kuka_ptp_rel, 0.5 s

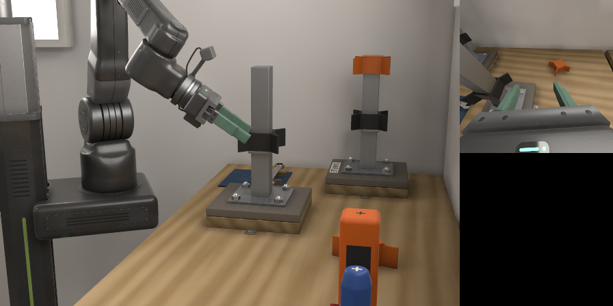R joints 76 22 94 64 49 85, 300 -444 217, 77 -26 -59, -32 -95 -1, 70. Torso joints 385. Camera -21 -1540 438, 25 94 -23, 97 -26 -1

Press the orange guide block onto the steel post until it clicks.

PTP_REL {A1 -2.22, A2 17.36, A3 -19.45, A4 -2.49, A5 6.00, A6 -0.91}
